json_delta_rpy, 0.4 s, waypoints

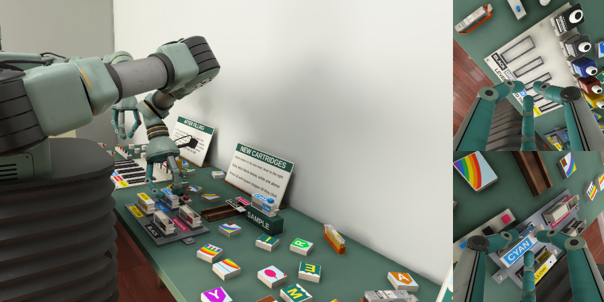R 398 9 49, 1 -51 -86, -86 -44 25, 33, tips 0 -26 146, 20 11 146, -22 13 146. L 396 383 129, 0 0 -100, 100 -2 0, 17, tips 0 16 147, 14 -8 147, -14 -9 146. Base. Camera 42 -746 390, 56 79 -26, 82 -56 5

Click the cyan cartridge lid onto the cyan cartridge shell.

{"right": {"position": {"x": -0.6, "y": -0.5, "z": 5.7}, "rotation": {"roll": 0.6, "pitch": -0.2, "yaw": -0.5}, "grip": 0.26, "thumb": {"thumb_x": 0.0, "thumb_y": -0.5, "thumb_z": 0.0}, "index": {"index_x": 3.0, "index_y": 1.6, "index_z": 0.3}, "middle": {"middle_x": -0.4, "middle_y": -0.4, "middle_z": 0.4}}, "left": {"position": {"x": -0.1, "y": 0.2, "z": 0.0}, "thumb": {"thumb_x": 0.0, "thumb_y": -0.2, "thumb_z": -0.1}, "index": {"index_x": -0.2, "index_y": -0.3, "index_z": -0.3}, "middle": {"middle_x": 0.1, "middle_y": -0.1, "middle_z": 0.0}}}
